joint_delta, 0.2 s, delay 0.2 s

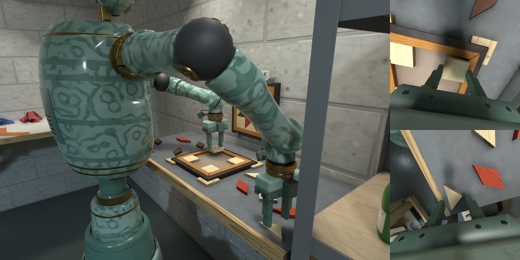R joints 74 100 -110 106 -115 60 -91, 238 -551 901, 0 0 -100, 99 -12 0, 50. L joints 75 -3 -97 65 103 -92 8, 453 -59 909, -1 0 -100, 100 -1 -1, 54. Torso joints 413. Base. Camera -226 -869 1275, 55 79 -26, 81 -58 -2

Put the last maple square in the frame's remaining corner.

R494488488491503478513500 L493500496500484511500498 B500500500
